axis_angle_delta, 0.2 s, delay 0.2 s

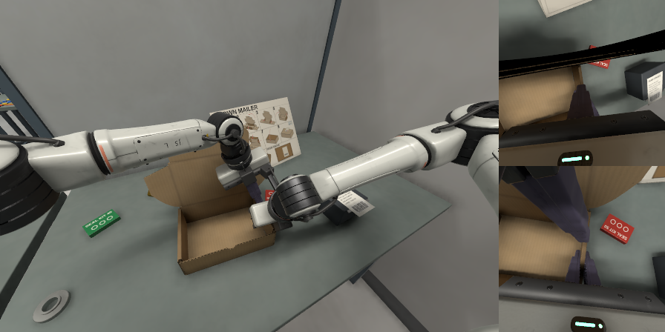R 447 -160 834, 47 2 -88, 4 -100 0, 9. L 481 -151 891, 1 -32 -95, 4 -95 32, 0. Base. Camera 152 -24 1276, 77 -23 -59, -28 -96 0

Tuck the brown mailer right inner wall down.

right position: 0.0 0.1 0.2; rotation: 0.81 -0.08 0.58 0.2; gripper: 0.7
left position: 0.0 0.1 -2.1; rotation: 0.98 0.17 -0.03 0.8
base: 0.0 0.0 0.0
